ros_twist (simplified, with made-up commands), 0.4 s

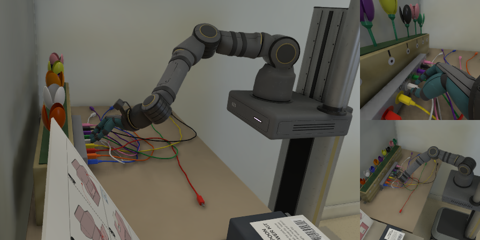R 665 40 40, 73 3 -68, 5 -100 0, 5, tips 15 27 104, 15 51 106, 6 38 53. Base. Camera 740 908 413, -34 -88 -33, -94 33 10

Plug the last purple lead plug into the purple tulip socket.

twist: {linear: {x: -0.024, y: -0.109, z: 0.052}, angular: {x: -0.54, y: 0.38, z: 0.53}}
gripper: {position: 0.010}
thumb: {thumb_x: -0.003, thumb_y: -0.003, thumb_z: 0.000}
index: {index_x: -0.005, index_y: 0.009, index_z: -0.003}
middle: {middle_x: 0.000, middle_y: -0.003, middle_z: 0.019}
cmd_vel: {linear: {x: 0.000, y: 0.000}, angular: {z: 0.000}}
